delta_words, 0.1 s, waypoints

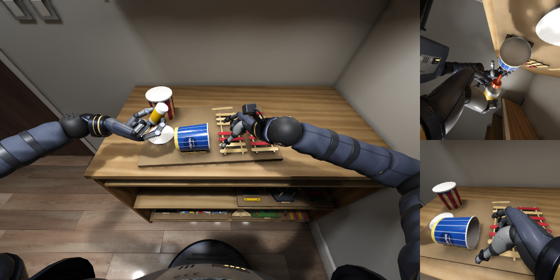R 53 406 377, -65 75 9, 10 -3 99, 72, tips 16 -13 123, 16 106 124, 6 44 75, -10 40 66, -21 39 60. L -167 326 370, 77 -23 60, -63 -47 62, 30, tips 15 -23 125, 24 -67 125, 6 -69 126, -10 -43 55, -22 -42 50. Base. Head 1 50. Camera 521, 0 77 64, 100 0 0

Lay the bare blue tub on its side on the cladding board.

R near 1 tipaway 0 close 1t500500500i500500500m500500500r500501499l500500500 L right 83 down 6 near 44 tipaway 11 tipleft 1 close 14t500490498i499504499m500505499r500500500l500500500 B500500500 E499500
